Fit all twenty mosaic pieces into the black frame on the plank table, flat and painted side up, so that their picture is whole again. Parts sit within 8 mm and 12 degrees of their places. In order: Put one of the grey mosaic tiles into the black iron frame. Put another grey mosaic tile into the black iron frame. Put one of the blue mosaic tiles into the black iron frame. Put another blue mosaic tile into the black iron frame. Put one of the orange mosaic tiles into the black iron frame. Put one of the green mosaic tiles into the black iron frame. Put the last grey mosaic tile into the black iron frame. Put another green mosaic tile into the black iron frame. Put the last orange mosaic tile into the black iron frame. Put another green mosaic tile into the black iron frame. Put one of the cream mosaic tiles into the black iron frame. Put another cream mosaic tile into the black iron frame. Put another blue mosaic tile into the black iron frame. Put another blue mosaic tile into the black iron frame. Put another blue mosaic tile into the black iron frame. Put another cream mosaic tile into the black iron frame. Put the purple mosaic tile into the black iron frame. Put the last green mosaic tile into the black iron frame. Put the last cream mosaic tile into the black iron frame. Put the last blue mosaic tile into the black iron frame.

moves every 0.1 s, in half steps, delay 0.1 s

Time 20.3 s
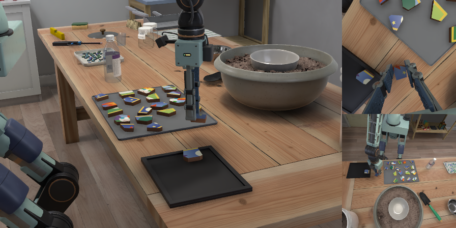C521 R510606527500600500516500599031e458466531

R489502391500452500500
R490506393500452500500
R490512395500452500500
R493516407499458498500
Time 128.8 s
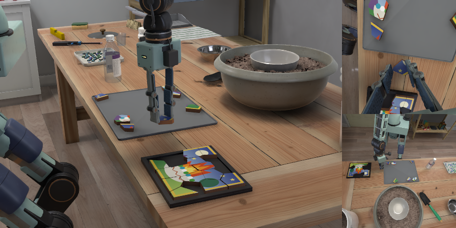C521 R494607530500600500565500576034e454460538

R563498401500442500500
R563504403500442500500
R561510408499444498500
R553516417499448498500
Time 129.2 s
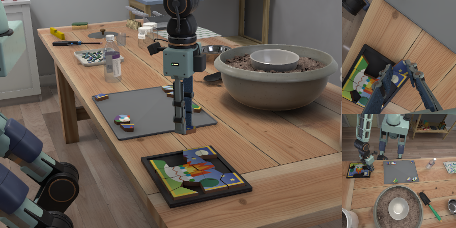C521 R508607508499600501527500596034e459468521

R545522429499456498500
R531524451499470498500
R519522470499482498500
R508514487
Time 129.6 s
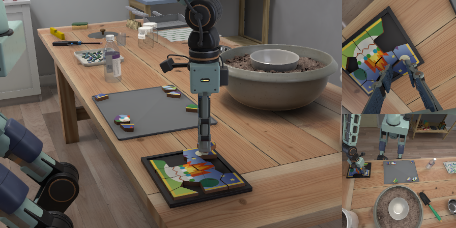C521 R516611495500600501498499600034e462476512

hold
R501500502
R501500502500500500500
hold
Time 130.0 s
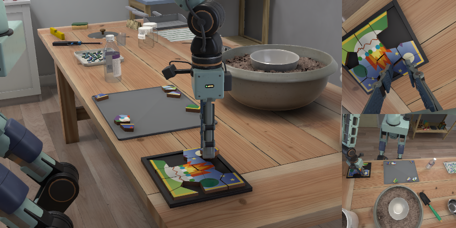C521 R517613494500600500496500600034e462477511

R500502500
R500506500500498500500
R500510500
R500510500
R500510500
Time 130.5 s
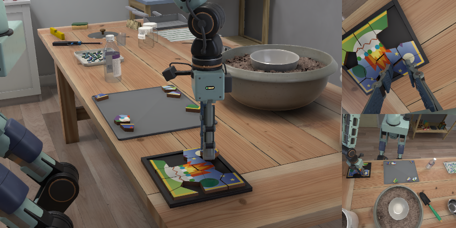C521 R517614494500600500495500600034e463478511

R502510499
hold
hold
hold
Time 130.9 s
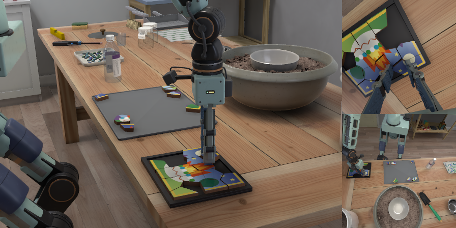C521 R517616494500600500495500600034e463479511

R498500501500500500517
hold
hold
hold
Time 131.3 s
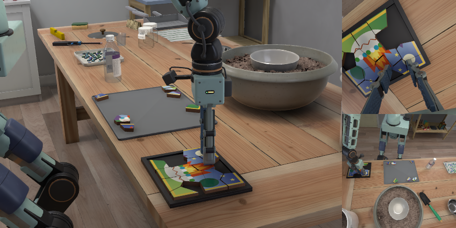C521 R517616494500600500495500600051e463479511

R500494500
R500482500
R498474505
R488476515500502500500
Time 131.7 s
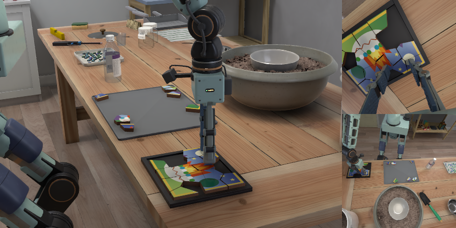C521 R517613494500600500495500600052e462476511

R474480528500504500484
R460480544500506500500
R445482560500508500500
R434486572500510500500
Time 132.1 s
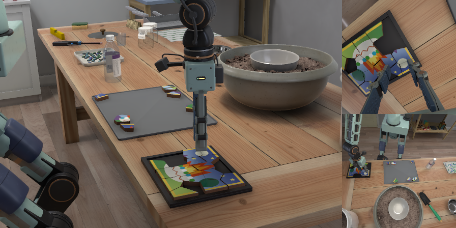C521 R510609501501600500499500600036e458468517

R429492576501510502500
R426496579501510502500
R428500579501508502500
R427502581501510502500
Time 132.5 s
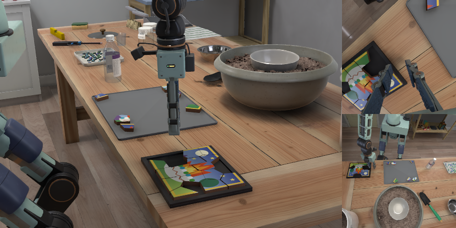C521 R495607518501600500506500600036e453459528

R428506579501510502500
R427512581501510502500
R432516573500508500500
R442518563500508500500
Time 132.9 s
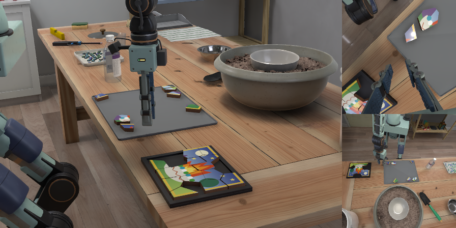C521 R479609536501600500513500599036e450456539

R454520550501506502500
R472520533501504502500
R483516517
hold
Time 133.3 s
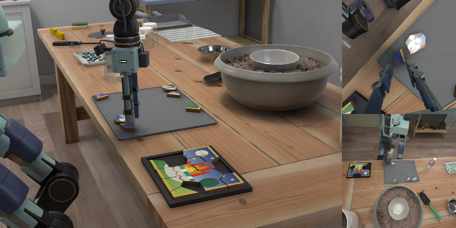C521 R471613545500600500517500598036e451458545

hold
hold
R501510502
R499518503
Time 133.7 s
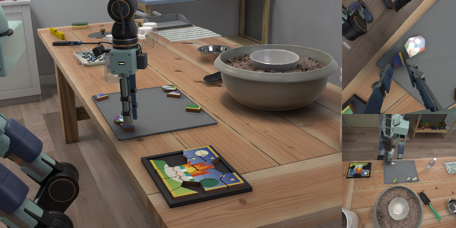C521 R470614545500600500517500598036e452459545

R500518500
R502512499500500500486
R500508500
hold
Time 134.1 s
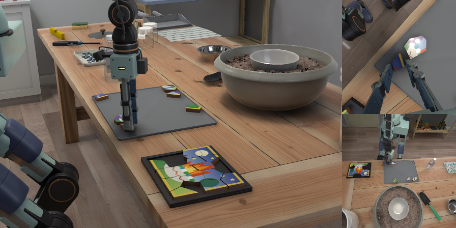C521 R470617545500600500517500598031e454461545

hold
R500498500
R500486500500500500492
R502472499500502500500
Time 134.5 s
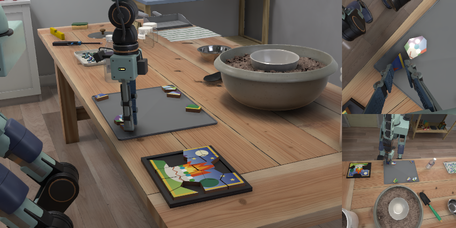C521 R470617545500600500517500599029e453460545

R509470490500506500500
R522474477500512500500
R538476457500522500500
R555476440500532500500
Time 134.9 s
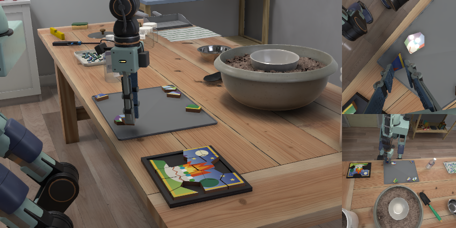C521 R473611542500600500524500597029e450456543

R568480423500542500500
R577484413500548500500
R581490410499548498500
R584494409499548498500
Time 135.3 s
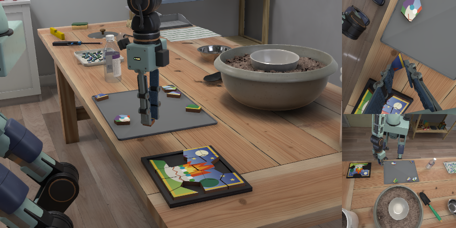C521 R488607525500600500554500584029e453459535

R582498409499548498500
R584502409499550498500e538548480
R582508409499550498500
R582512409499548498500
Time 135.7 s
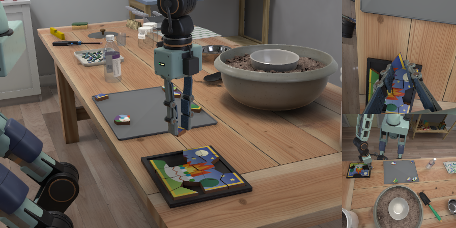C521 R507606505500600501581500559029e461469530

R570516422499542498500
R561520434497536499500
R542522456497524497500
R526522472499514496500
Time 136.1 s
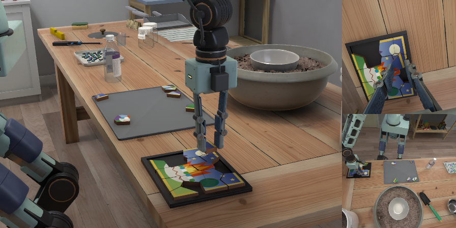C521 R521610489499600500595501533029e468482524

R512512485499506498500
R503504497500502500500
hold
hold
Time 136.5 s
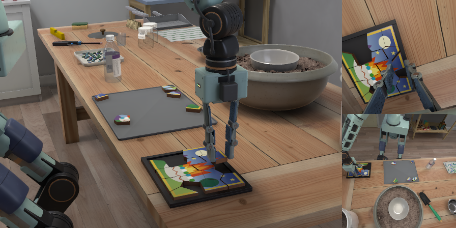C521 R523613487500600500596500528029e469485523

hold
R499502503
R499506503500498500500
R501508502
R500508500
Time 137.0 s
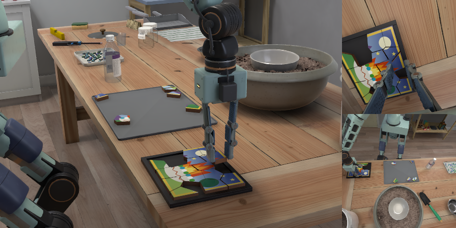C521 R523613487500600500596500529029e469485523

R500508500
R500508500
R500508500
R500506500
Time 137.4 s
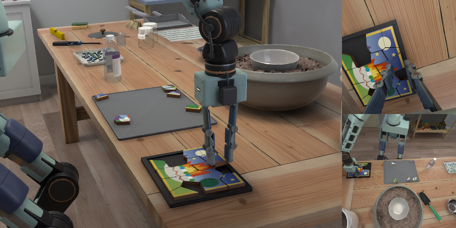C521 R523615487500600500596500529029e469486523

R500504500
hold
hold
hold
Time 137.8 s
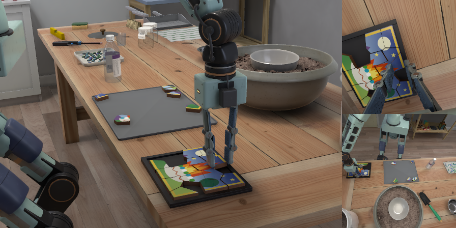C521 R523616487500600500596500529029e469487523

R500500500500500500517
hold
hold
hold
hold
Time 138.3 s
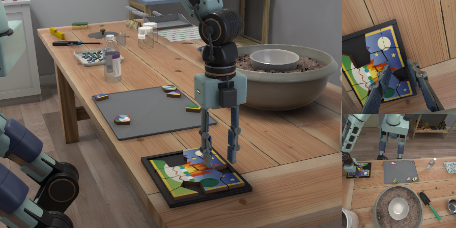C521 R523616487500600500596500529046e469487523

hold
R500494500
R500480500
R496474506500496500500
R486476515500492500500
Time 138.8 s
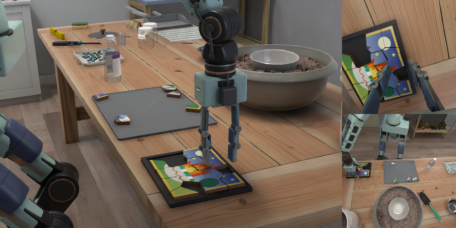C521 R523613487500600500596500529046e468484523

R472480533500482500523
R455482554500472500500
R439484575501464502500
R427488587501456502500
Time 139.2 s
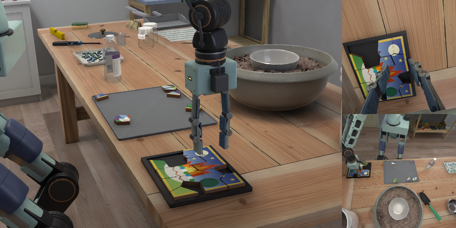C521 R516609496501600500590499544062e463473528

R423492595500450500500
R421494596501450502500
R420496598501450502500
R420500596501450502500
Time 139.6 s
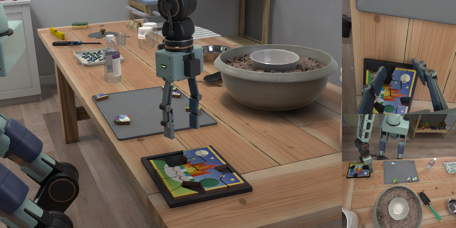C521 R499607517501600500568499574069e455461535

R421504596501450502500
R421506596501452502500
R421508596501452502500
R421512596501450502500
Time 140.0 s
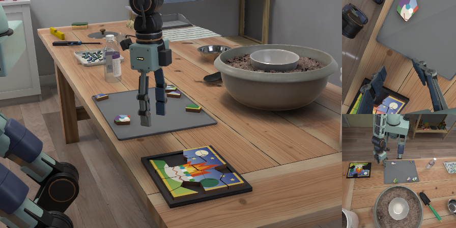C521 R481608538501600500536500593069e450456543

R426516590501454502500
R435518580500460500500
R451518560500470500500
R467520539501480502500
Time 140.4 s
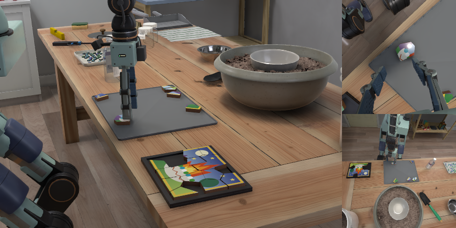C521 R466612556501600500503500600069e447456555

R482516521501488502500
hold
hold
hold
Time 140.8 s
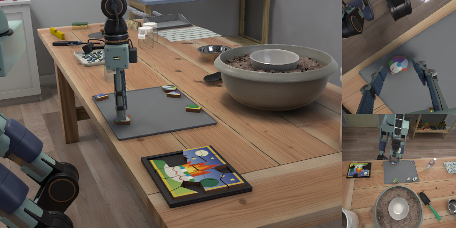C521 R463614560500600500496500600069e448458557

hold
R501508502
R501516502
R498518501
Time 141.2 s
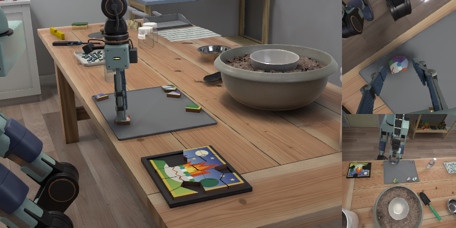C521 R463615560500600500496500600069e449460557

R500512500500502500475
R500506500
hold
hold
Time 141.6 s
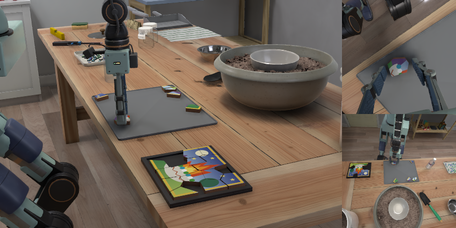C521 R463618560500600500497500600056e451461557

hold
hold
R500498500500498500492
R500484500
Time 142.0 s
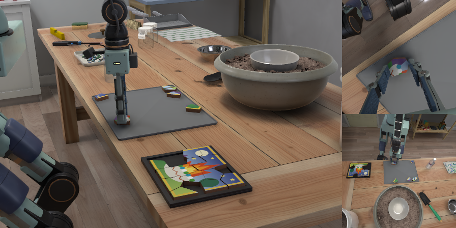C521 R463618560500600500497500600050e451461557

R501472497500502500500
R506470487500508500500
R514472474500514500500
R526476453500524500500
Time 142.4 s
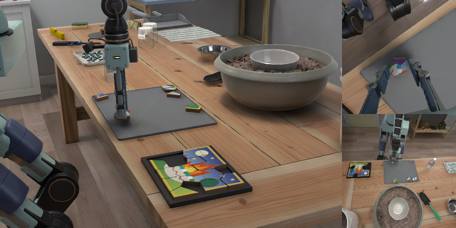C521 R464612558500600500500500600050e447456554

R539476429500536500500
R547480411501544502500
R555484398500552500500
R556490395500554500500
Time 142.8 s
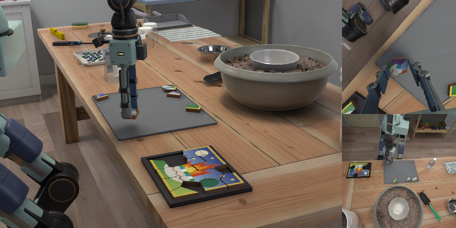C521 R473607542500600500528500596050e448454542

R556494395500554500500
R556498395499554498500
R556502395497554499500
R556506395497554499500
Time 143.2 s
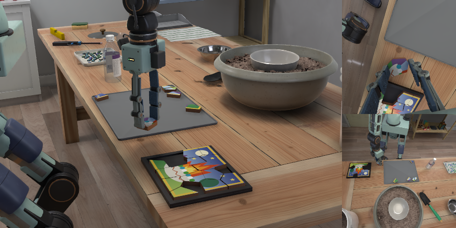C521 R485606519500600501565499576050e452458532

R557512397497554499500
R550516408499548498500
R542520421499540498500
R527522446499526498500
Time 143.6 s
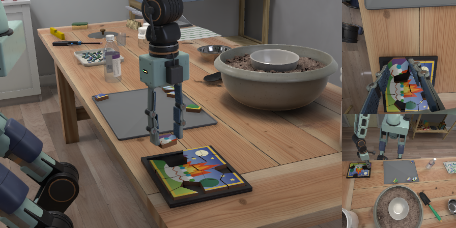C521 R497609498500600501589500547050e459467524

R517520471499516498500
R508512487
hold
hold
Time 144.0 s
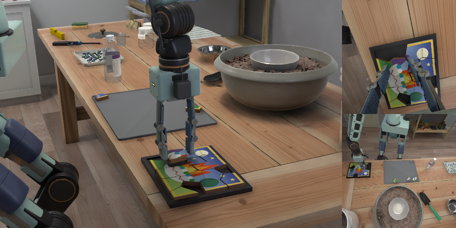C521 R500613492500600500593500537050e461470522

hold
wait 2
R500500500
R500504500500502500500
R500506500
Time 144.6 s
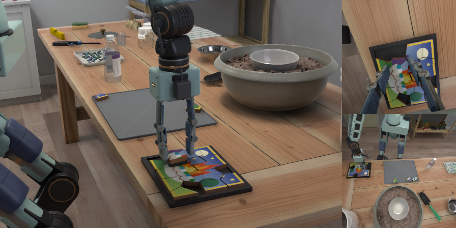C521 R500613492501600500593499537050e461471522

R500508500
R500508500
R500508500
R500506500
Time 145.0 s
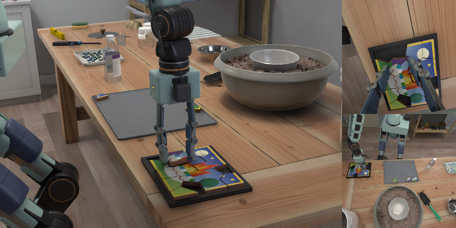C521 R500615492500600500593499536050e462472522

R500508500
hold
R500502500
hold
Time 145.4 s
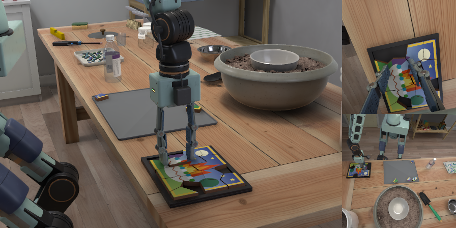C521 R500616492500600500593499536050e462473521

hold
R500500500500500500517
hold
hold
hold
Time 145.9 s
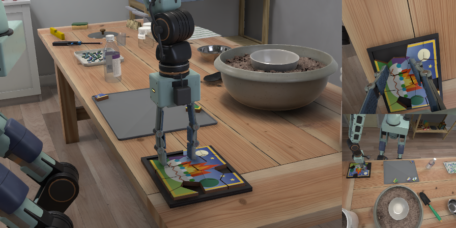C521 R500616492501600500593499536066e462473521

hold
hold
R500494500
R500482500
R500474506500496500500
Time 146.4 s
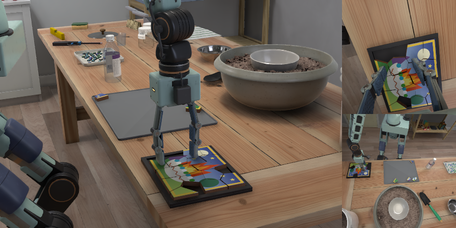C521 R500614492501600500593499536067e462471522

R498478520500490500500
R500482542500480500493
R501484568499466503500
R500486591499454503500
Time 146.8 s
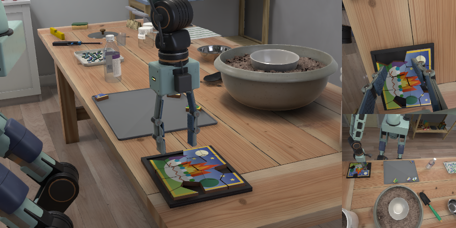C521 R500610501500600500586500550060e459467527

R501488610500446500500
R502490618500442500500
R500492621500440500500
R500496621500440500500
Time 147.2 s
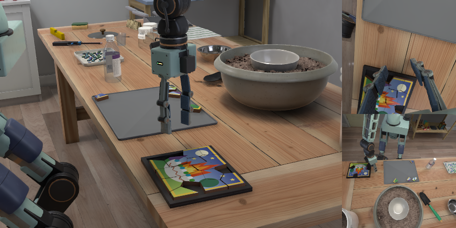C521 R500608525500600500558500582060e456463539

R500498621503440501500
R500500621501440502500
R502500618500440500500
R501502623502438499500
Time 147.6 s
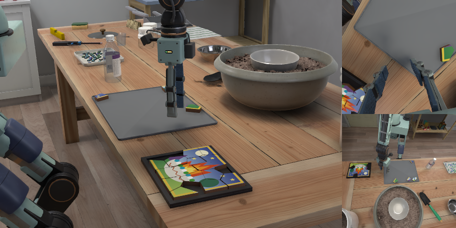C521 R500607552500600500516500599060e454463551

R500504621502440499500
R500506619500442500500
R500506621500440500500
R502510618500440500500
